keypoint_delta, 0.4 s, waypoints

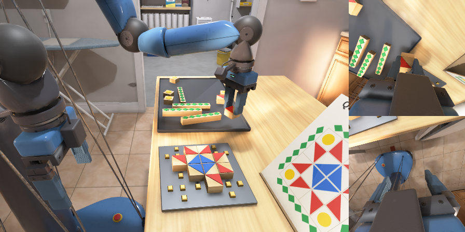R -181 298 271, 10 99 0, 2 0 -100, 94. L 187 318 577, 0 100 0, 51 0 -86, 34. Base. Camera 406, 1 52 85, 100 -1 0

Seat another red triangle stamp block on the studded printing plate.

R500500500 L432499372486500506513501492 B500500500
